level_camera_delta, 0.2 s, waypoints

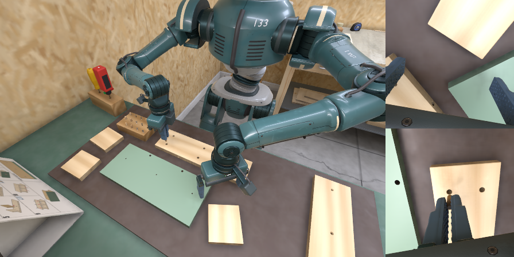R -114 501 482, 0 100 0, 34 0 94, 6. L 72 509 272, 0 100 0, -96 0 -29, 110. Base. Camera 1429, -1 70 72, 100 2 0

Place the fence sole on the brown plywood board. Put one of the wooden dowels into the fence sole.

R500500500500500500494 L508498476500461500500 B500500500
